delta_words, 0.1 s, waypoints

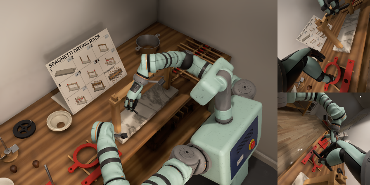R -19 976 858, -7 99 -8, -65 -11 -75, 3, tips 12 33 104, 18 50 107, 3 49 106. L -138 1044 742, 0 100 0, 33 0 -95, 56, tips 12 -5 104, 18 -74 105, 4 -74 106. Base. Camera 1250, 0 72 70, 100 -1 0

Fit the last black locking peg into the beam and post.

R left 3 down 1 away 1 ccw 1 close 3t500508497i500497499m500495498 L left 1 ccw 1t500500500i500500500m500499500 B500501500
